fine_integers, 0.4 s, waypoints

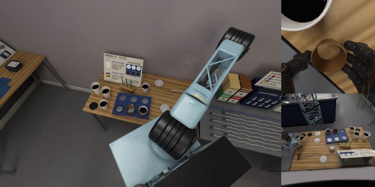R 290 -575 73, 2 0 -100, 100 9 2, 71, tips 0 -47 176, 30 43 178, 0 48 178, -30 43 178. Base. Camera 0 169 1176, 47 -26 -84, -49 -87 0
29002,-57539,7267,21068,23101,109,7120,0,-4680,17606,3034,4292,17802,0,4770,17831,-3034,4312,17821,0,0,0

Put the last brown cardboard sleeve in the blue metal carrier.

29087,-57492,8381,21083,23111,118,5610,0,-4337,17565,3034,4264,17796,0,4240,17786,-3034,4312,17814,28,0,-4
